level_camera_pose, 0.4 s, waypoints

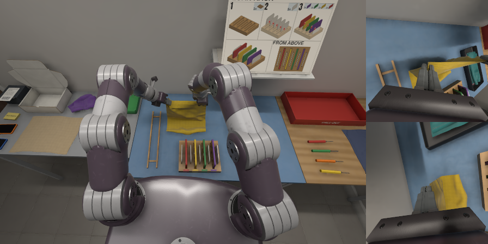R 122 681 568, 28 90 34, -3 36 -93, 2. L -83 717 591, 51 80 30, 83 -38 -41, 6. Base. Head 5 57. Camera 1678, 0 84 54, 100 0 0
R531670392528590534497536407002 L479679398551580530583462459006 B500500500 E500500

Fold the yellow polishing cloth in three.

R530673385527592529496531405001 L479682391551582526583461460000 E501500
